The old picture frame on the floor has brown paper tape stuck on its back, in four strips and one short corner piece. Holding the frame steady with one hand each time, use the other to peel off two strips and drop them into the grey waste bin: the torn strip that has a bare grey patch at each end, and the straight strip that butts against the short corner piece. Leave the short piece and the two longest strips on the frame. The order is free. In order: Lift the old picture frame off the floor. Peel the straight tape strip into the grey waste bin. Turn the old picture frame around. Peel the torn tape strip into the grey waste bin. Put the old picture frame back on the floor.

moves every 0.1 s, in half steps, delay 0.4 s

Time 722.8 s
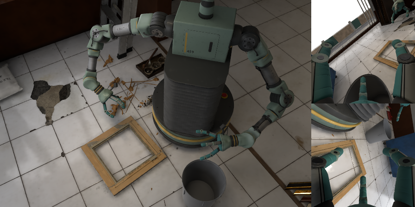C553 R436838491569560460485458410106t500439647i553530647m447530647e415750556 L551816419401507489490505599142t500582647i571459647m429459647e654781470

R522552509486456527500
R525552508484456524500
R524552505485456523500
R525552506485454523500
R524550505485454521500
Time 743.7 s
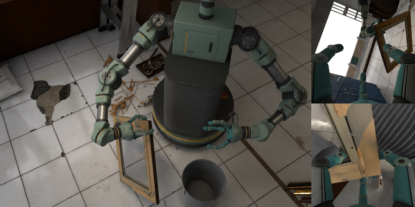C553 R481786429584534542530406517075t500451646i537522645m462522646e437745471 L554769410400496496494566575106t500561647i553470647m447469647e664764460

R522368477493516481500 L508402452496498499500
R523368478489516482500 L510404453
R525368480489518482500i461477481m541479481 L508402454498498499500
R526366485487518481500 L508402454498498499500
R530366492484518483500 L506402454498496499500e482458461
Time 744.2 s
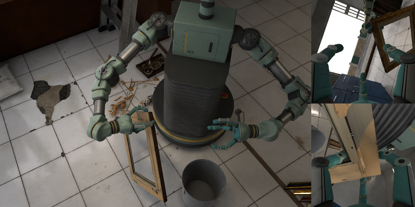C553 R484760424590522538517403517075t500451646i537522645m462522646e434739472 L556750400400496495494566575106t500561647i553470647m447469647e664754452

R534368504480516483500 L501402454
R541370517477514485500 L497402455498498499500
R543374530473512486500e489506515 L491400455498498499500
R547376537471512485500e489506515 L486402458496498499500
R549378544469510486500e492504512 L481402461
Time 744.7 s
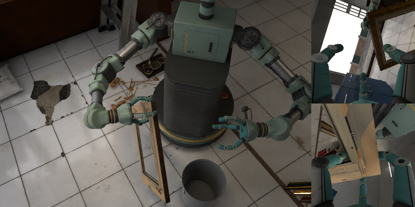C553 R490735420596513526507403523075t500451646i537522645m462522646e431736475 L557732390400497494493568573106t500561647i553470647m447469647e662744445

R550380549468510488500e491494510 L476402461
R550382555466508490500e491488508 L474400461498496499500
R549384559466508490500e493484504 L474402461
R549390567463506491500e496484501 L474402463498496499500
R549396573461504492500i463476482m542481481e496480499 L474402463
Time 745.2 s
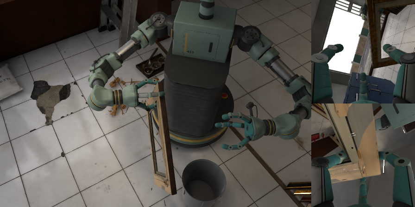C553 R499710425598507516500408539075t500451646i537522645m461521646e428736478 L555713381400497493493569572106t500561647i553470647m447469647e656734436

R546408575461500492500e500478494 L472400462498498499500
R541418571464500495500e497478497 L474404463498498499500
R533434562468500495500e499482496 L477412466498498499500
R529444555471500498500e502484492 L480424471
R523456542476498497500i464474482m544482481e502490494 L484438478498498499500
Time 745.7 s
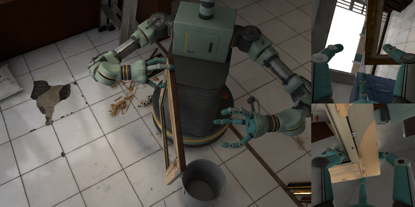C553 R509689437599504510497419558075t500451646i536523645m460521646e427732478 L550694373400498491492569572106t500561647i553470647m447469647e647722428

R517466532480498498500e502490494 L488454486498498499500
R511478520e501496496 L492470491
Re501500498
hold
R501494502492500500500
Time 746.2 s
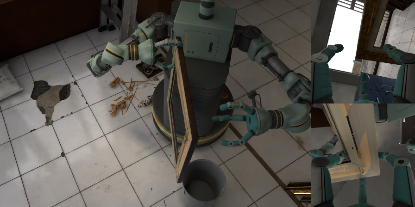C553 R515678448599503510495430571075t500452646i536523645m460521646e427728477 L545679366400498491492570571106t500561647i553470647m447469647e638712424

Ri465473482m544483481 L501496502
R501496502490500499500
hold
R499496502490500497500
hold
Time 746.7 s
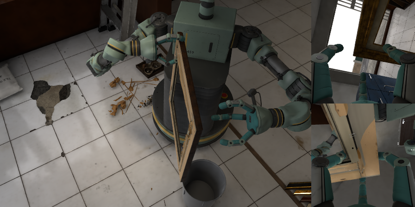C553 R516676450599503510494432573075t500452646i536523645m460521646e427727477 L544676365401498490492571570106t500561647i553470647m447469647e637711423

Ri465472481m544484481
R501496504
hold
hold
L501494504
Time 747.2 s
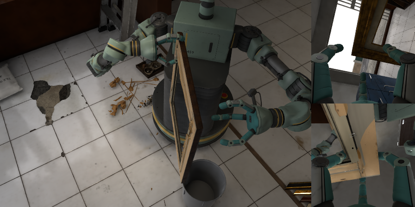C553 R516676449599502510494433574075t500451646i536523645m460521646e427728477 L544676365401498490492571570106t500561647i553470647m447469647e637711423

hold
R501496502492500500500
Ri465472481m545485481 L501496504
hold
hold
L477496501
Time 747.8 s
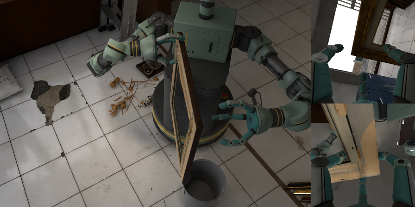C553 R516676450599502510494433574075t500451646i536522645m461521646e427728477 L544676365401498490492571570106t500561647i553470647m447469647e637710423

L453496496499502502500
L421494493
Ri466471481m544485481 L407494489497504503500
L413494490
L433494494
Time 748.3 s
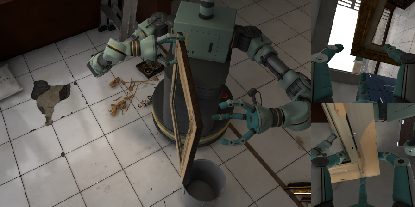C553 R516676450599502510494433574075t500452646i536522645m461522646e427728477 L543676365401498490492571570106t500561647i553470647m447469647e635710423

L454496499
L472496502
L485496502
hold
hold
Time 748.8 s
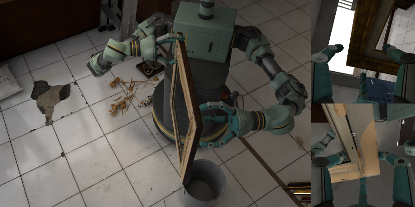C553 R516676449599502510494433574075t500452646i537522645m461522646e427728477 L527675363400497492492571570106t500561647i553470647m447469647e623709419

Lt500496500i497501500m503502500
Lt500488500i491505500m509505500
Ri465471481m545486481 Li490505500m510506500
Lt500491500i491506500m510506500
Li490506500m510506500
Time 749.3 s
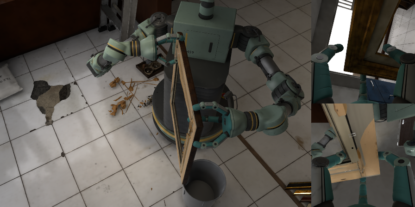C553 R516676450599502510494433574075t500451646i537522645m461522646e427728477 L525675363400497492492571570105t500561647i553470647m447470647e621708418

Lt500497500i501500500m509505500
L501498504t500495499i485509497m515508497
Lt500480496i468518490m531517490
Lt500468491i455526479m542525479
Rt500532492i466470482 L501498504500500500500i458524481m542523480
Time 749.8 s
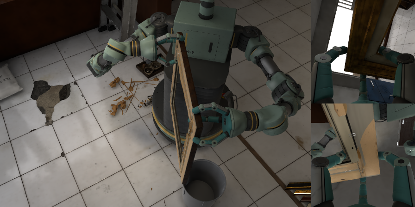C553 R516676450599502510494433574075t500452646i537522645m461522646e427728477 L525675363400497492492571570081t500550647i543475647m459477647e621708418

Li460524482
Lt500470492
hold
Ri465470481 Lm541523481
hold
L501496504502500501500
L501496504506500502500
R501496502498500499500t500517497i480485494m523490494 L501496504508500500500
Rt500499500i499500500m500500501
Rt500498500i501500501m499501501
Rt500498500i502501501m498501500 L501494504504500501500m539524481
